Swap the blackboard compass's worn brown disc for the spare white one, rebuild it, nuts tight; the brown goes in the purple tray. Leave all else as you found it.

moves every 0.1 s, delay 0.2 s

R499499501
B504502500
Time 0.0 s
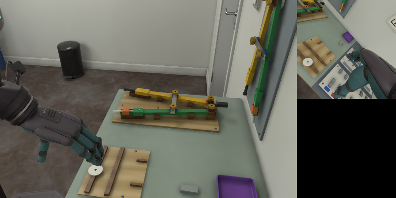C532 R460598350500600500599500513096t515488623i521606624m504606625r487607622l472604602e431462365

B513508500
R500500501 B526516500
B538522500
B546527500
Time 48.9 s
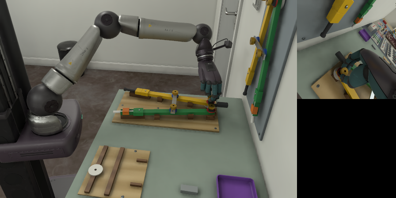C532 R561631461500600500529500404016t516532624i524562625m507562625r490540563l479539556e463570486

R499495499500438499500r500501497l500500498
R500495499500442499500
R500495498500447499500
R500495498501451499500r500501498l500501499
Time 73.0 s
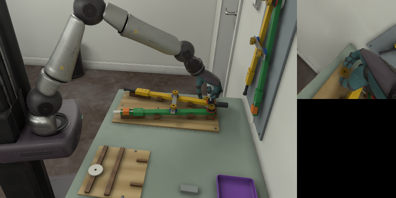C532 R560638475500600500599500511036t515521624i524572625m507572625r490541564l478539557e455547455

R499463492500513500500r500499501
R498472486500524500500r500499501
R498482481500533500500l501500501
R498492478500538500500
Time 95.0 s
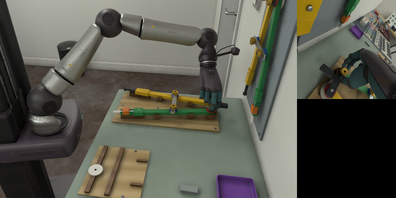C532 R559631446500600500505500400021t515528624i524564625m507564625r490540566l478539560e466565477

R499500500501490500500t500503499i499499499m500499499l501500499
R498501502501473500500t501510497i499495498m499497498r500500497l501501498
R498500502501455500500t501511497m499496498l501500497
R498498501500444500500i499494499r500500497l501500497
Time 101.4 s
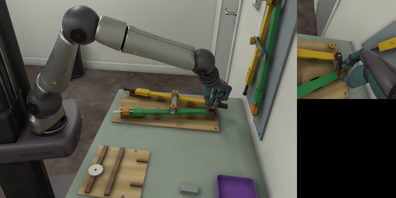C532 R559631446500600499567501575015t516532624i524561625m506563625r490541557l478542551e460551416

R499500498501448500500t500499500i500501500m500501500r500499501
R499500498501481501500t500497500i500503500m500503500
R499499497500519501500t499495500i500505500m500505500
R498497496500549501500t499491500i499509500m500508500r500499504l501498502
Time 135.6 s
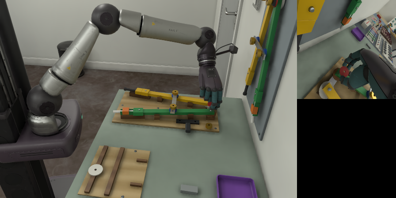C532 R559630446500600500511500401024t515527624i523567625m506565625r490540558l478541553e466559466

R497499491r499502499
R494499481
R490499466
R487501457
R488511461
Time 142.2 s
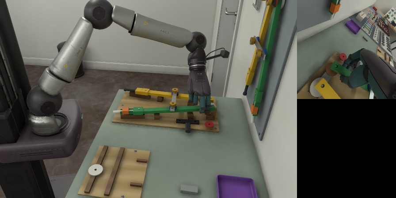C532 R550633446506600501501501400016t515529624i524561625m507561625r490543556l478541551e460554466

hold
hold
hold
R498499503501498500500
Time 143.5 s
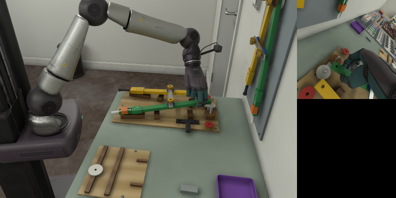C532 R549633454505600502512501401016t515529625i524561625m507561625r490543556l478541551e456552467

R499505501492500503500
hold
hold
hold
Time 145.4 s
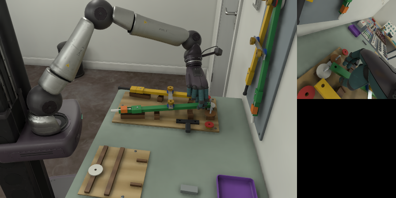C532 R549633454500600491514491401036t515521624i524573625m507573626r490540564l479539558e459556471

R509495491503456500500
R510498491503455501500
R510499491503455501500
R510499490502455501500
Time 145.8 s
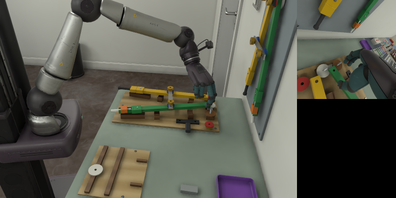C532 R552628451502600494555494417051t515514624i524580625m507580626r490540566l478539559e451547463

R509499490502454501500
R510499490502454502500
R510500491502459501500
R508503492501466501500
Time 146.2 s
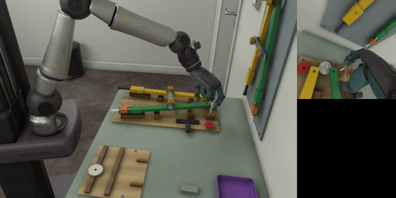C532 R556629449501600499593498463051t515514624i524580625m507580626r490540566l478539559e448542446

R505504494501476500500
hold
R501500499
R500499500
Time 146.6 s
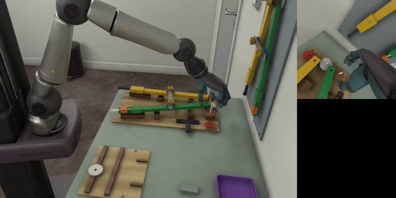C532 R558630446500600499600500498051t515514624i524580625m507580626r490540566l478539559e450542436

hold
hold
R499506499
R499513499
R499518500
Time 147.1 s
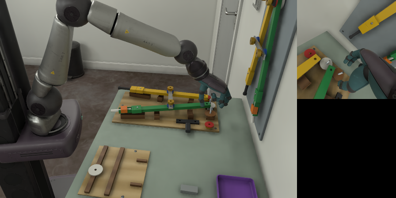C532 R559630446500600500600500502051t515514624i524580625m507580626r490540566l478539559e451543434

R499519500t500506500i500495500m500494500
R499518500
R499516499i500495500m500494500
R499510500500499500500t500504500i500495500m500494500
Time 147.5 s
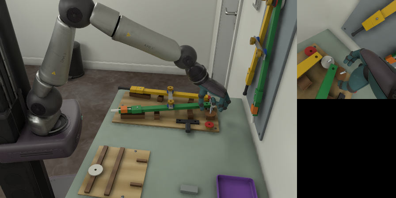C532 R559635446500600500600500502049t515514624i524579625m507579626r490540566l478539559e452544434

R499505500t500504500i500495500m500494500
Rt500504500i500495500m500494500
Rt500499500i500495500m500500499
Rt500503499i499499500m500498499
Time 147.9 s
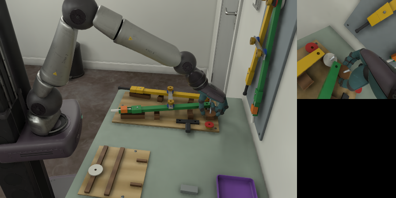C532 R559639446500600500600500503036t515520625i524571625m507571626r490540566l478539559e454545434

Rt500508498i499498499m499496498r500500499l500500499
Rt501512498i499497499m499494499r500500497l501500497
Rt501509499m500495499
R499497499r500500497l501501497
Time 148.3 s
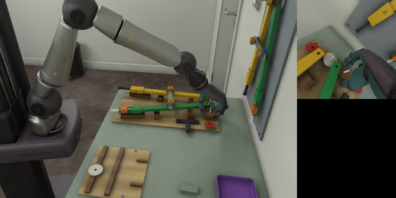C532 R559639446500600500600500503034t515521624i524570625m506570625r490540566l478539559e454545434

R499493499r500500497l501500498
R499486499l500500498
R500479500r500500497l500500498
R499476500
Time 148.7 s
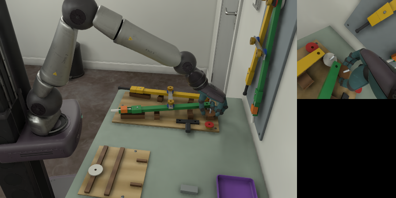C532 R559638446500600500600500503034t515521624i524570625m507570625r490540562l479540555e453544434

R499477500r500500497l500501498
R499483499
hold
Rr499501499l500501499
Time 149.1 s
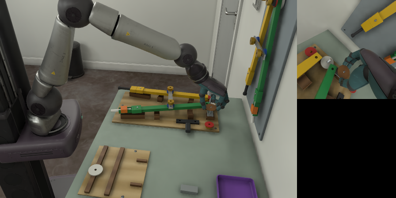C532 R559631446500600500600500503034t515521624i524570625m507570625r491540559l479540553e451543434

R499498500
hold
Rt500508499r500502499
R499498499
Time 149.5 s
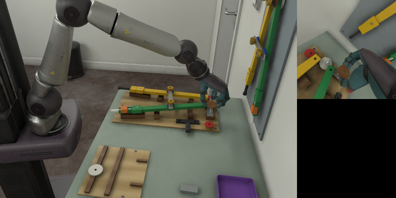C532 R559630446500600500600500503034t515521624i524570625m507570625r490541557l478541552e450542434

R499493496
R500489490500501500500
R499489474500502500500
R499493456500503500500
R499497439500503500500
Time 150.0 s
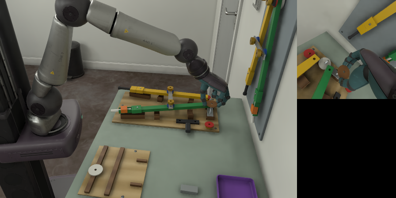C532 R559627444500600500600500502034t515521625i524570625m507570625r490542557l478541552e449542433

R499499430501504500500
R499500425501504500500e501505467
R498499424500504500500e501507466
R498499423500504500500
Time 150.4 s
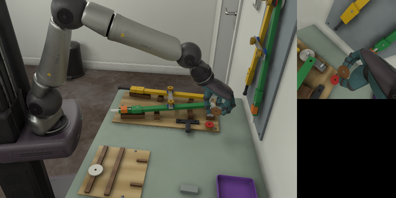C532 R559626428500600500600500499034t515521625i524570625m507570625r490542557l478541552e449542427

R498500424500504500500
R499500424500504500500
R499500424500504500500
R499499424499505499500
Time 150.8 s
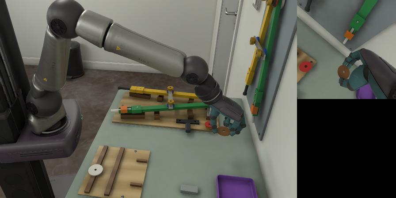C532 R559626401500600501600500494034t515521625i524570625m507570625r490542557l478541552e450545415

R498500426499505499500
R498506435
R498514447500503500500
R499520467
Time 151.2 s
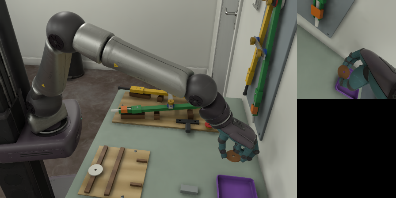C532 R560626375500600500599500489034t515521625i524570625m507570625r490542557l478541552e452551405

R499520484
R499514495
R499507499
hold
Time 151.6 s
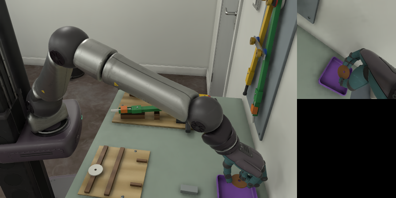C532 R560632361500600501599500486034t515521625i524570625m507570625r490542557l478541552e455557397

hold
hold
hold
hold
R499498501
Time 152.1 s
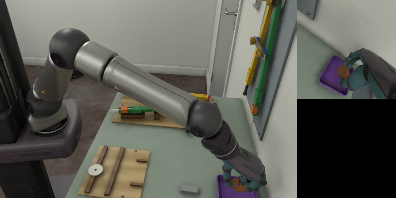C532 R560634361500600500599500486034t515521625i524570625m507570625r490542557l478541552e455557397

R499498502
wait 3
R498504501
R497509502
R496516502
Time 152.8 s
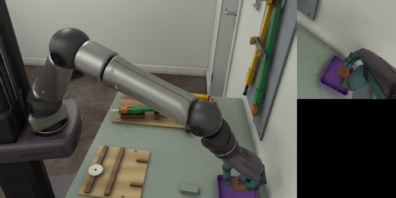C532 R560634361500600500599500486034t515521625i524570625m507570625r490542557l478541552e455557397

R497518502
R498518501
R499514501
R499508501
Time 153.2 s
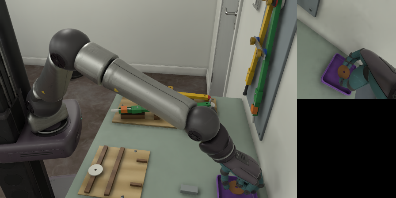C532 R559639362500600500599500486034t515521625i524570625m507570625r490542557l478541552e455557396

hold
hold
hold
Rt500504499i500498499m500498499
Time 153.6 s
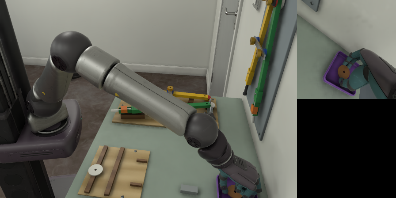C532 R559642362500600500599500486034t515521625i524570625m507570625r490542557l478541552e456558395

Rt501500500i500499500m500499500
Rt500498500i500502500m500502500
Rt500496500i500505500m500505500
hold
Ri500503500
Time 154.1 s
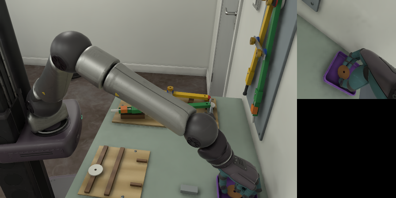C532 R559642362500600500599500486036t515519625i524571625m507570625r490542557l478541552e456558395

Rm500502500
hold
R499495500
R499488500
R497477501t500496500i500505500m500506500r500499502l500500502
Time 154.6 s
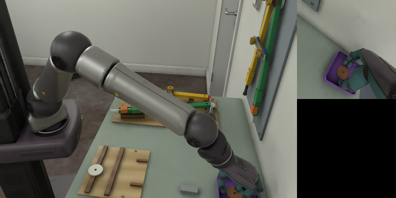C532 R559642362500600500599500486044t515516624i524575625m507575625r490542557l478541552e456558395

R494468502r500498507l500499503
R482468504t500497500m500504500
R465476507r500499503l501497504
R448487511r500500502l501498503
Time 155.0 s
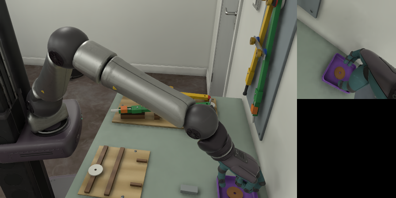C532 R558635362500600500599500486052t515513624i524580625m507580625r490541561l478541554e455556397

R436495514r500500502l501499503
R430498516
R427499516r500500502l500500502
R427499516
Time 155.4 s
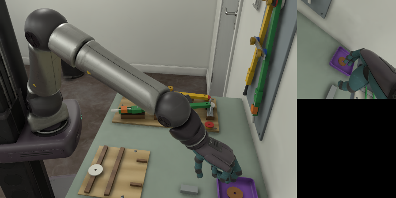C532 R541630365500600500599500486053t515513624i524580625m507580625r490540564l479539558e442547401

R427500516
R427500517l500501501
R426500517500501501500
R427500516
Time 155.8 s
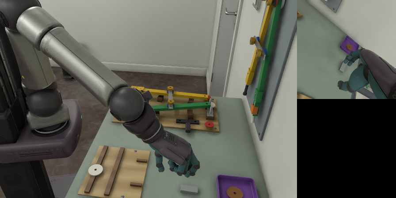C532 R513630371500600500599500486053t515513624i524580625m507580625r490540566l479539559e420537414

R427500516
R428500516
R427499516
R432501515
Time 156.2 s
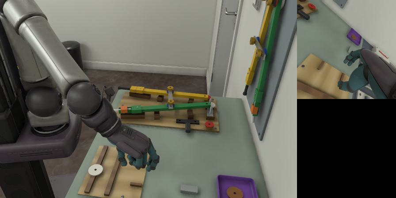C532 R491631375500600499599500485053t515513624i524580625m507580625r490540566l479539560e412533428

R439505513
R454511510e498502521
R472516506
R486516502
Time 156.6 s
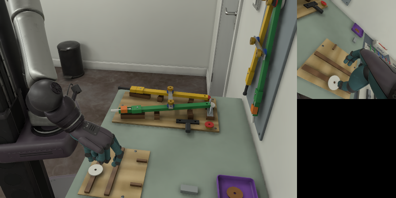C532 R466632380500600499599500485053t515513624i524580625m507580625r490540566l479539560e411534450

hold
hold
hold
R500500500
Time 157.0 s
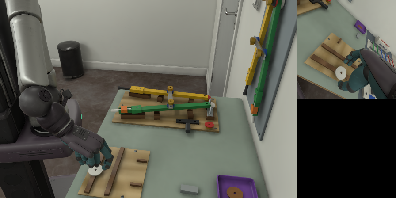C532 R462636381500600500599500485053t515513624i524580625m507580625r490540566l479539560e410533448

hold
hold
hold
R501500499
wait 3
R501506499
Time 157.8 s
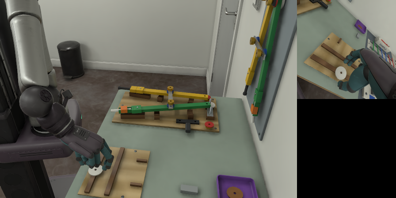C532 R463636381500600500599500485053t515513624i524580625m507580625r490540566l479539560e410533448

R501512499t500505500i500495500m500495500
R501516499
R501515500t500505500i500495500m500495500
R500510500t500504500i500495500m500495500
R500505500t500504500i500496500m500495500
